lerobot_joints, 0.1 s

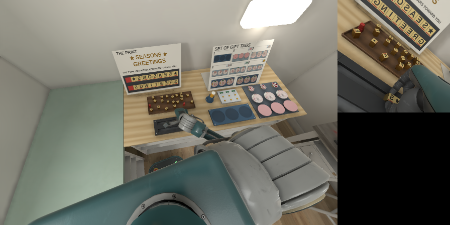R joints -17 36 -25 123 -7 -66 55, 357 -177 832, 0 -1 -100, 98 -18 0, 6, tips 15 31 124, 16 60 125, 7 45 62, -10 42 56, -22 42 51. Torso joints 821. Base. Head -20 64. Camera 109 -25 1521, 41 -15 -90, -34 -94 0
{"j1.pos": -17.4, "j2.pos": 36.3, "j3.pos": -25.5, "j4.pos": 123.0, "j5.pos": -7.4, "j6.pos": -66.1, "j7.pos": 54.8, "grip.pos": 7, "thumb_x.pos": 15.1, "thumb_y.pos": 31.1, "thumb_z.pos": 124.2, "index_x.pos": 15.6, "index_y.pos": 59.9, "index_z.pos": 125.5, "middle_x.pos": 6.6, "middle_y.pos": 45.2, "middle_z.pos": 62.5, "ring_x.pos": -9.7, "ring_y.pos": 42.2, "ring_z.pos": 56.2, "little_x.pos": -22.1, "little_y.pos": 42.1, "little_z.pos": 50.8, "t1.pos": 820.9, "forward.pos": 0.0, "left.pos": 0.0, "turn_left.pos": 0.0, "pan.pos": -20.0, "tilt.pos": 64.0}

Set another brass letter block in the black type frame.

{"j1.pos": -17.1, "j2.pos": 37.7, "j3.pos": -25.0, "j4.pos": 124.5, "j5.pos": -5.3, "j6.pos": -66.6, "j7.pos": 53.7, "grip.pos": 9, "thumb_x.pos": 15.1, "thumb_y.pos": 29.2, "thumb_z.pos": 124.2, "index_x.pos": 15.6, "index_y.pos": 61.9, "index_z.pos": 125.5, "middle_x.pos": 6.6, "middle_y.pos": 44.7, "middle_z.pos": 63.1, "ring_x.pos": -9.9, "ring_y.pos": 42.5, "ring_z.pos": 56.0, "little_x.pos": -21.8, "little_y.pos": 42.1, "little_z.pos": 50.7, "t1.pos": 820.9, "forward.pos": 0.0, "left.pos": 0.0, "turn_left.pos": 0.0, "pan.pos": -20.0, "tilt.pos": 64.0}
